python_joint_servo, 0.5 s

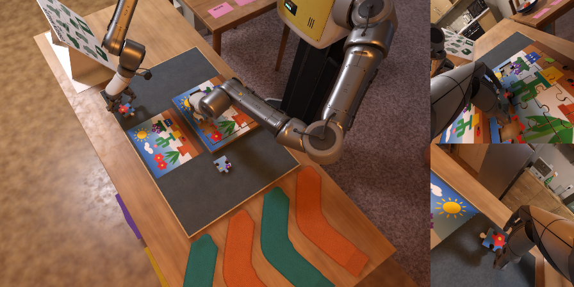R joints 83 44 -112 64 -103 24 -130, 769 -214 873, 1 0 -100, 99 13 1, 30, tips 14 19 122, 16 82 124, 7 47 80, -11 44 71. L joints 59 42 -75 112 75 -47 -10, 530 -1 889, -5 -1 -100, -4 100 -1, 26, tips 15 -21 122, 17 -78 124, 7 -49 68, -11 -47 60. Torso joints 787. Base. Camera 883 606 1896, -27 -41 -87, -83 56 0
right.servo_j([1.454, 0.771, -1.950, 1.124, -1.792, 0.414, -2.273])
right.gripper.move(0.030)
right.move_thumb(0.014, 0.019, 0.122)
right.move_index(0.016, 0.082, 0.124)
right.move_middle(0.007, 0.047, 0.080)
right.move_ring(-0.011, 0.044, 0.071)
left.servo_j([1.030, 0.734, -1.313, 1.947, 1.316, -0.813, -0.178])
left.gripper.move(0.026)
left.move_thumb(0.015, -0.021, 0.122)
left.move_index(0.017, -0.078, 0.124)
left.move_middle(0.007, -0.049, 0.068)
left.move_ring(-0.011, -0.047, 0.060)
torso.move(0.787)
base.move(0.000, 0.000, 0.000)

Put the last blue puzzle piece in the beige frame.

right.servo_j([1.447, 0.763, -1.952, 1.119, -1.812, 0.414, -2.244])
right.move_thumb(0.015, 0.019, 0.122)
left.servo_j([1.037, 0.730, -1.314, 1.935, 1.347, -0.819, -0.199])
left.gripper.move(0.011)
left.move_thumb(0.014, -0.034, 0.119)
left.move_index(0.019, -0.065, 0.120)
